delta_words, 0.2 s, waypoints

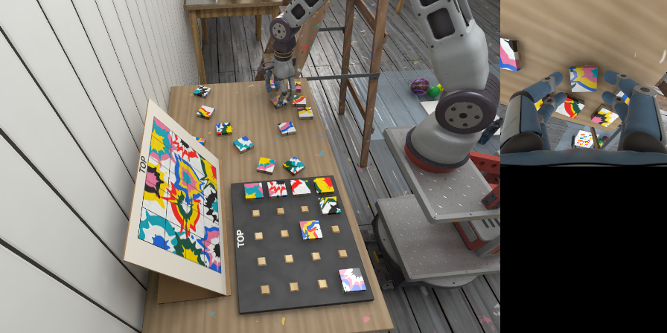R 100 696 904, -1 100 0, -48 -1 88, 60, tips 19 -38 146, 18 38 146, -18 38 146, -18 -38 147. Camera 746, -1 78 63, 100 1 0

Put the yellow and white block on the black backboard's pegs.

R down 21 tipaway 0 open 1t500500500i500501500m500500500r500500500
